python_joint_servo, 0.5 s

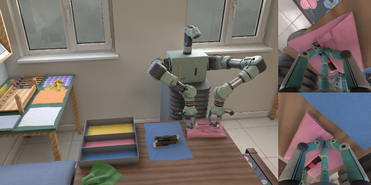R joints 111 16 -130 126 -126 61 96, 412 -65 28, 22 5 -97, -97 -3 -22, 9, tips 0 -13 146, 10 6 147, -11 7 147. L joints 111 23 -128 117 -102 62 63, 423 97 38, 1 -5 -100, 99 -10 1, 6, tips 0 9 145, 11 -6 147, -10 -6 147. Torso joints 241. Base. Camera 1656 -543 973, -88 10 -47, 12 99 -2
right.servo_j([1.935, 0.274, -2.271, 2.206, -2.200, 1.070, 1.678])
right.gripper.move(0.009)
right.move_thumb(0.000, -0.013, 0.146)
right.move_index(0.010, 0.006, 0.147)
right.move_middle(-0.011, 0.007, 0.147)
left.servo_j([1.929, 0.399, -2.234, 2.036, -1.774, 1.080, 1.105])
left.gripper.move(0.006)
left.move_thumb(0.000, 0.009, 0.145)
left.move_index(0.011, -0.006, 0.147)
left.move_middle(-0.010, -0.006, 0.147)
torso.move(0.241)
base.move(0.000, 0.000, 0.000)

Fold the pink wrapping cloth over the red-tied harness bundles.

right.servo_j([1.937, 0.278, -2.271, 2.180, -2.175, 1.060, 1.645])
right.gripper.move(0.000)
right.move_thumb(0.000, -0.004, 0.147)
right.move_index(0.002, 0.001, 0.147)
right.move_middle(-0.003, 0.002, 0.147)
left.servo_j([1.917, 0.394, -2.233, 1.998, -1.755, 1.084, 1.067])
left.gripper.move(0.000)
left.move_thumb(0.000, 0.004, 0.146)
left.move_index(0.001, 0.000, 0.146)
left.move_middle(-0.006, -0.004, 0.146)
